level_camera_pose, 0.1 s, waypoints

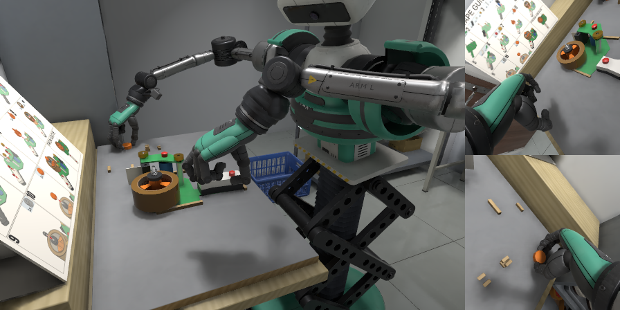R -357 404 931, 0 100 -1, -75 -1 -66, 25, tips 15 26 124, 24 67 125, 6 66 125, -10 40 63, -21 39 56. L -28 286 466, -1 100 -1, 100 1 -3, 26, tips 16 -19 107, 17 -75 107, 7 -44 74, -10 -41 66, -21 -39 59. Base. Camera 440, 0 43 90, 100 1 0
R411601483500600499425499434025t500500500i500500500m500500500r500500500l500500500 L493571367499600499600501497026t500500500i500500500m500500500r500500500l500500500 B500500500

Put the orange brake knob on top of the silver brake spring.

R411597483501600500425500434011t501513497i499493499m500493498r500500499l500501499 L493572367499600499600501497026t501500499i500500501l499500499
